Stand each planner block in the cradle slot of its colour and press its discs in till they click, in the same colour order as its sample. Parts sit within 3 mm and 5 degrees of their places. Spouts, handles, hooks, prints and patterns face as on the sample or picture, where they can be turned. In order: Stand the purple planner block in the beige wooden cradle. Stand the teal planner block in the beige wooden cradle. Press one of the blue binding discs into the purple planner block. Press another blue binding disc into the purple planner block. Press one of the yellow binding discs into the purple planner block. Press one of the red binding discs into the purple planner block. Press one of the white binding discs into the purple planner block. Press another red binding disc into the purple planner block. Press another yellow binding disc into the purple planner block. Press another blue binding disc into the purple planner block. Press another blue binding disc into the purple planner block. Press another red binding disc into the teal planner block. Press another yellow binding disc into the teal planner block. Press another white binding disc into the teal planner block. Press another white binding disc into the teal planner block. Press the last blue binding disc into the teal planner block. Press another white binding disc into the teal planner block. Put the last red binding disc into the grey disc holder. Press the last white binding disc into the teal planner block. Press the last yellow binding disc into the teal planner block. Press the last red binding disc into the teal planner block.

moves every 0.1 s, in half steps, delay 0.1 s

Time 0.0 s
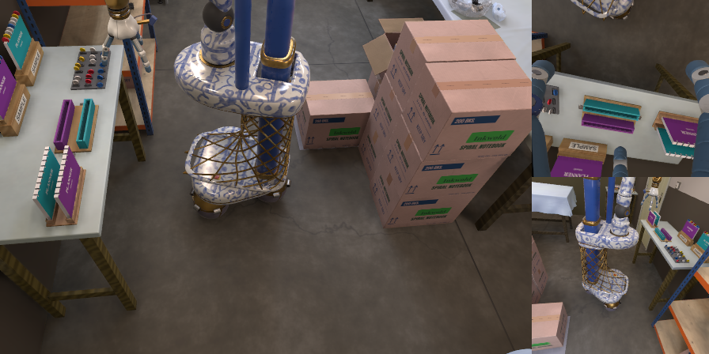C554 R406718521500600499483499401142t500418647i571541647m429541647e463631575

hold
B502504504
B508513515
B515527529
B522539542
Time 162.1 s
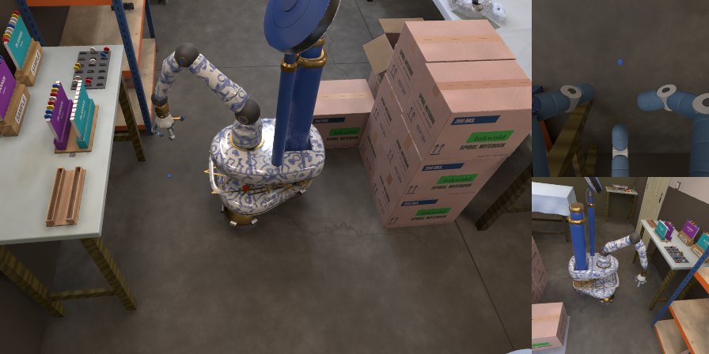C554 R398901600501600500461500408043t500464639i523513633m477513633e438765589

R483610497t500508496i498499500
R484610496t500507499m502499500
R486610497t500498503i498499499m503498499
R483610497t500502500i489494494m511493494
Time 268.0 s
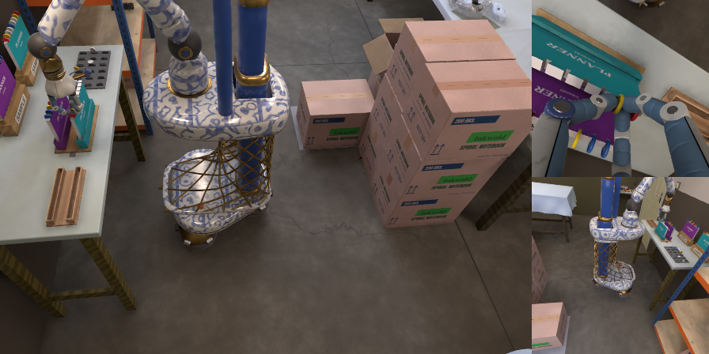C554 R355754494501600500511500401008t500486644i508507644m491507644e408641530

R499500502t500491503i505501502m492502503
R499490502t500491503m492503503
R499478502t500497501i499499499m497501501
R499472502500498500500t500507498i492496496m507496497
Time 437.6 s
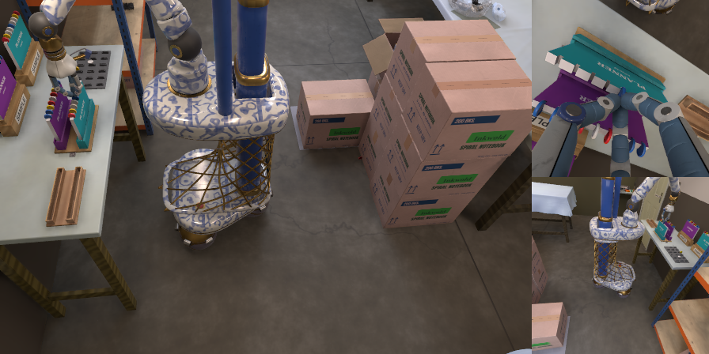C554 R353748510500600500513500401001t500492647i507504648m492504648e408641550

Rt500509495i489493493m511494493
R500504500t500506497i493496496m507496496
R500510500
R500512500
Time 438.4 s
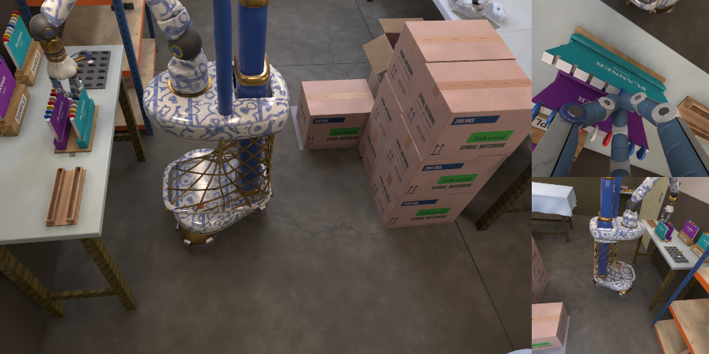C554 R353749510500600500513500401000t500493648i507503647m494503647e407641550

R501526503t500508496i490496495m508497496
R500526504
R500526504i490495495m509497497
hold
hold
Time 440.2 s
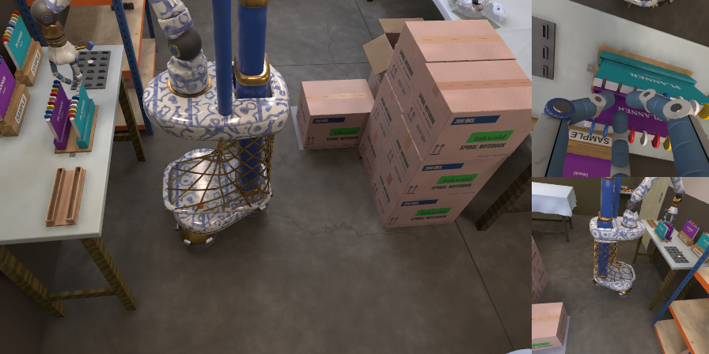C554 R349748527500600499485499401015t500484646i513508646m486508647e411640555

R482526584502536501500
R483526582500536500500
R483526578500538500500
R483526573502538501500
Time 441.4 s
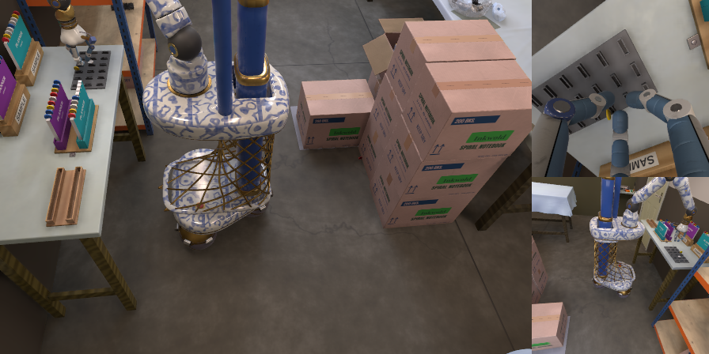C554 R338766576501600499417500444015t500484646i513508646m486508647e401652573

R484532576502538501500
R483530578502536501500
R483530573502536501500
R485528563502534501500
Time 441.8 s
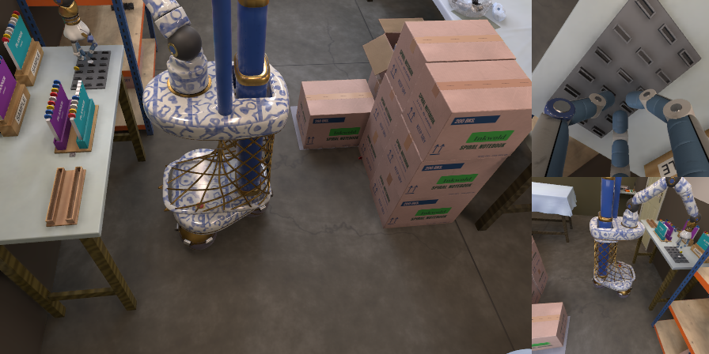C554 R335772592500600499405500468015t500484646i513508646m486508647e397659579

R491524548502528501500
R494526531502516501500
R496530519
R498522508
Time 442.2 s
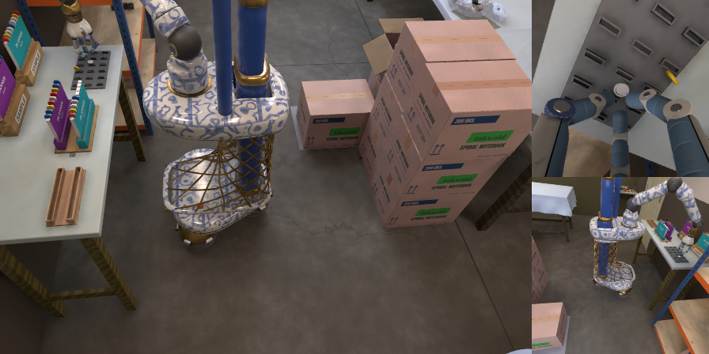C554 R332778603500600500401500487015t500484646i513508646m486508647e393665583

hold
hold
R500500500
R500502500t500502500i499499500m502499500
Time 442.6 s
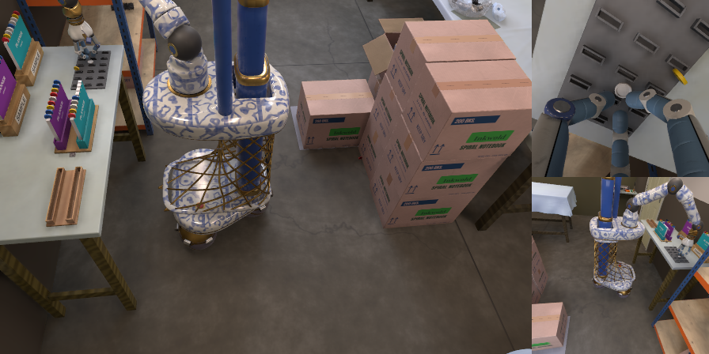C554 R332781604500600500401500487015t500484646i513508646m486508647e392667584

R499508497t500504500i497498500m504498500
R497514494m504498500
R496520495t500504500i497498500m504498500
R498520499t500504500i497498500m504497500
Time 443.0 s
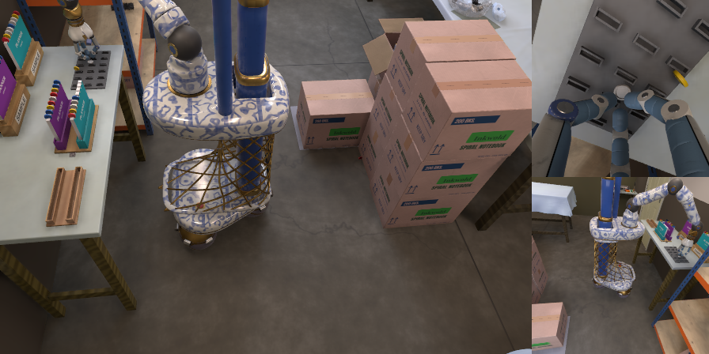C554 R332783604500600500401500487009t500488646i511507646m489506647e391668584

R500520500t500504500i497498500m504497500
R501518498t500504501i496498501m505497500
Rt500504500i496498500
R500504500t500504500i496498500m503498500
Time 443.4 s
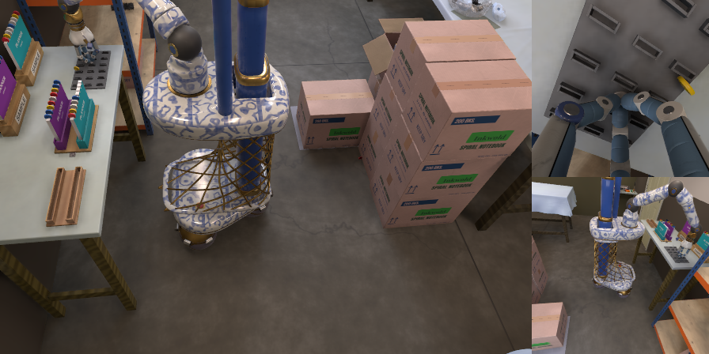C554 R332787603500600500401500487001t500492647i508505647m493504647e390670584

R500506500t500508496i491494494m510494494
Rt500521487i476486481m525486480
Rt500531477i465480465m536479464
R494506499t500532475i463479462m538478460
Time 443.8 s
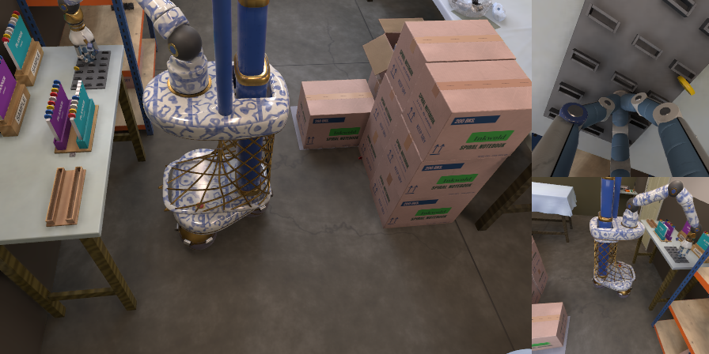C554 R332787603500600500401500487000t500494647i506504646m495503647e390670584

R488504498
R482504495
R482504495
R483504497m537478461
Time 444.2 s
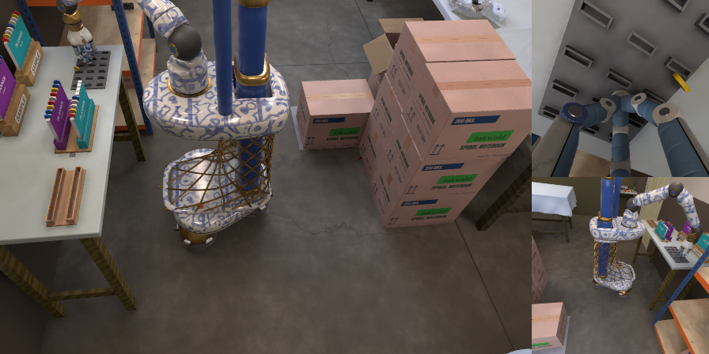C554 R329787603500600500401500487000t500495646i505503646m495503646e389672584

R483504497
R484504496
R482504495
R483504497e494514506
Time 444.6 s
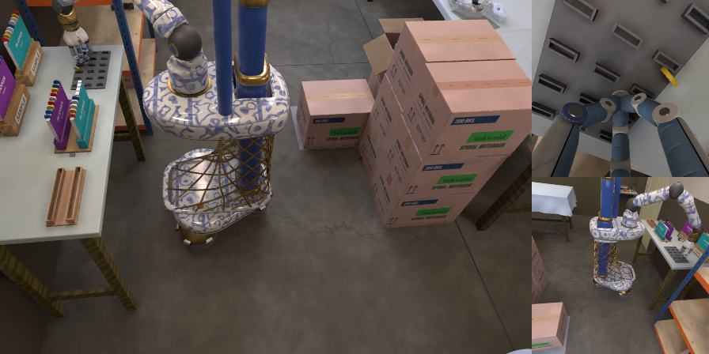C554 R326787602500600500401500487000t500495646i505503646m495503646e387673583

R483504497
R483504497
R482504495
R484504496
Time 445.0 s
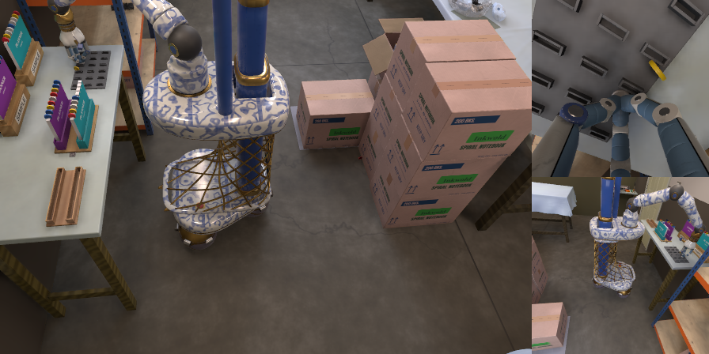C554 R322787602500600500401500487000t500495646i505503646m495503646e385676583

R485504498
hold
R496502500i465479464m536479462
R500490500t500522484i473484475m528483474
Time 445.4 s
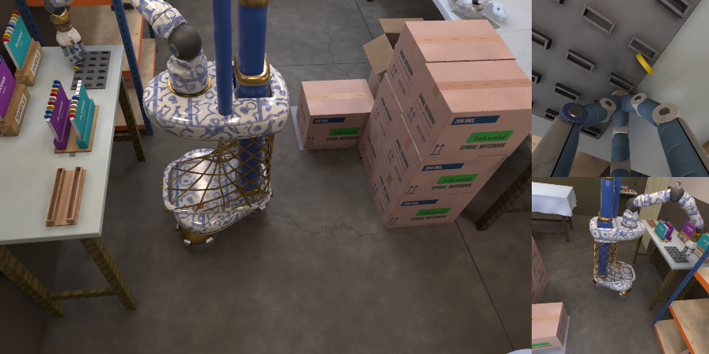C554 R319787601500600500401500487000t500495646i505503646m495503646e384678583

R500478500t500505495i491495493m509494492
R500468500t500491500i506503500m493503500
R501468498t500491501i508505501m492505501
R500480500m493505501
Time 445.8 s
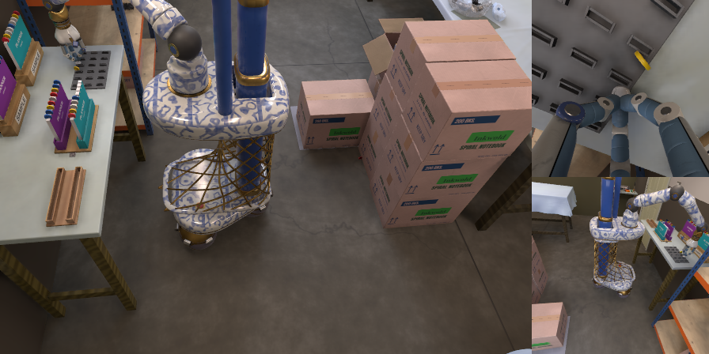C554 R319783601500600500401500487000t500492646i506503645m494503646e385676582

R500492500
Rm498501500
hold
R500498500t500498500i502501500m498501500
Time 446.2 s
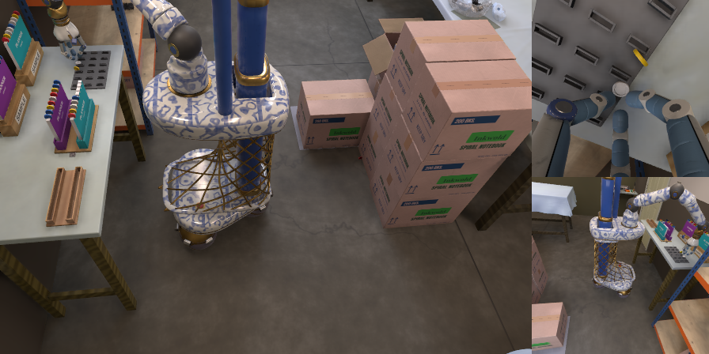C554 R319781601500600500401500487015t500485647i513508647m487508647e386674582

R498494499t500497500m498501500
R498488499i502501500
R497484498
R497486501
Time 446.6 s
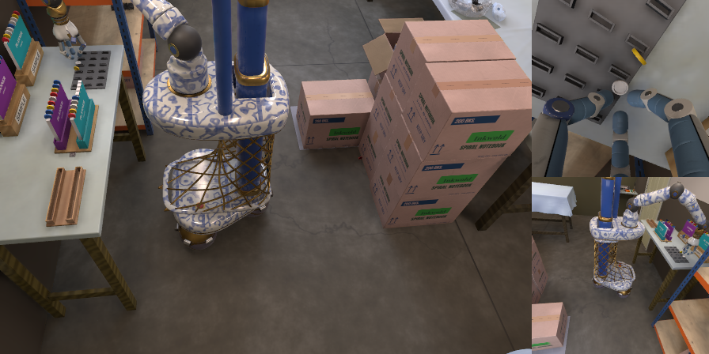C554 R319779601500600500401500487019t500482647i515509647m485509647e386674582

R497490501
R500496500
hold
hold
Rm499500500
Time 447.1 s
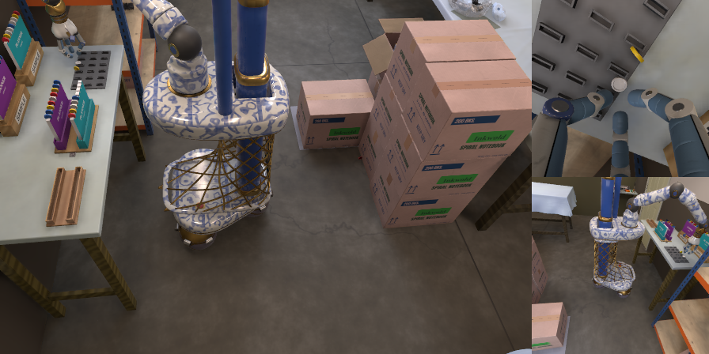C554 R319777601500600500401500487020t500482647i515509647m485509647e386673581

Rt500491503i508504503m492505503
Rt500470506i526515506m474515506
Rt500449503i544525503m456525503
Rt500450497i546527497m454527497
Rt500466494i533519494m467519494
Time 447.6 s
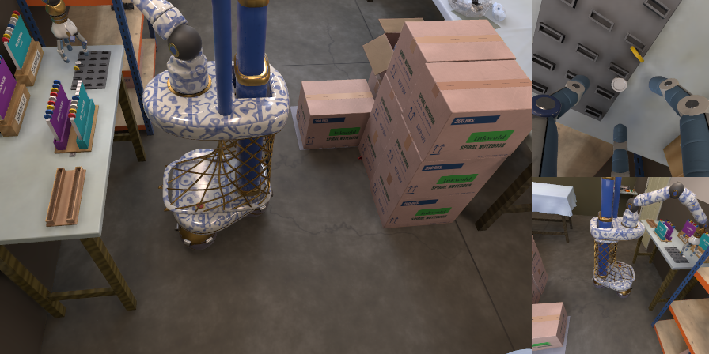C554 R319777601500600500401500487093t500443653i547527653m454527653e386673581

Rt500482495
hold
hold
Rt500506500i498499500m501499500
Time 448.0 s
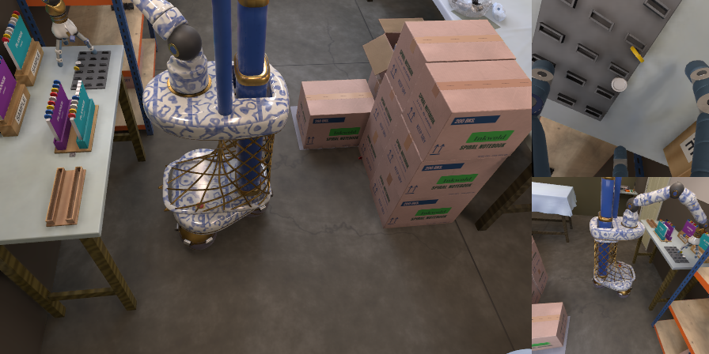C554 R319777601500600500401500487142t500417647i570541647m430541647e386673581

Rt500513500i493496500m507496500
Rt500512500i490494500m510494500
Rt500510499i492495499m509495499
Rt500506499i492495499m509495499
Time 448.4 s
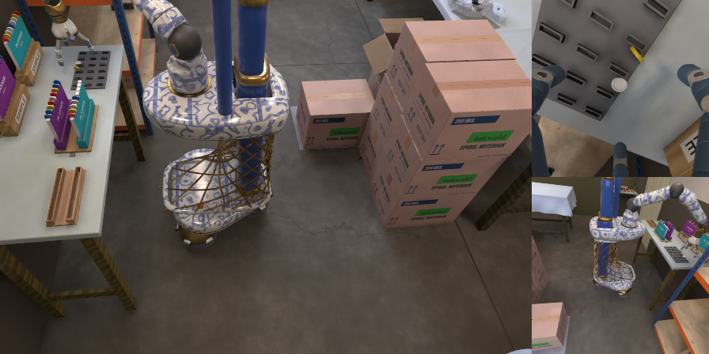C554 R319777601500600500401500487126t500430647i562536647m438536647e386673581

Rt500505499i491495499m509495499
Rt500505500i490495500m510494500
Rt500506500i490494500m511494500
Rt500507500i489494500m511494500
